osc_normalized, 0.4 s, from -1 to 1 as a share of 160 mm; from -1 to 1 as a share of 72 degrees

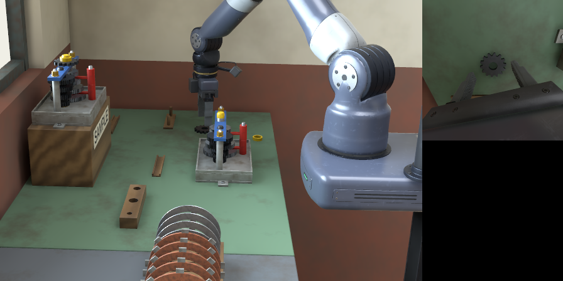R 407 -373 41, 0 0 -100, -25 97 0, 73. Camera 368 1437 669, 1 -93 -36, -100 -2 2

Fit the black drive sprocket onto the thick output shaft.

[0.000, 0.003, -0.091, 0.000, 0.000, 0.028, -0.11]
